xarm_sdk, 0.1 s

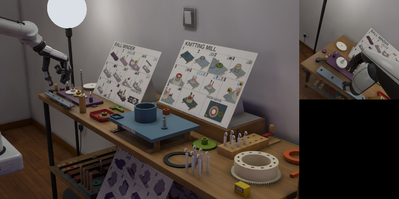R 491 219 109, 1 0 -100, 100 5 1, 44, tips 21 34 177, 34 99 178, 9 99 178, -14 57 93, -30 56 85. Base. Camera -296 -1737 638, 54 79 -30, 82 -57 -2
arm.set_servo_cartesian([491.1, 218.6, 108.8, 179.7, 0.0, 92.8])
arm.set_gripper_position(273)
arm.move_thumb(20.7, 34.0, 176.8)
arm.move_index(33.6, 99.5, 178.0)
arm.move_middle(9.1, 98.7, 178.3)
arm.move_ring(-13.9, 56.9, 93.5)
arm.move_little(-30.1, 55.5, 84.6)
base.move(0.0, 0.0, 0.0)

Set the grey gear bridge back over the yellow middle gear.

arm.set_servo_cartesian([484.3, 220.5, 74.5, 179.9, 0.6, 89.9])
arm.set_gripper_position(274)
arm.move_thumb(20.9, 33.9, 176.9)
arm.move_index(33.6, 99.4, 178.3)
arm.move_little(-29.8, 55.6, 84.8)
base.move(0.0, 0.1, 0.0)
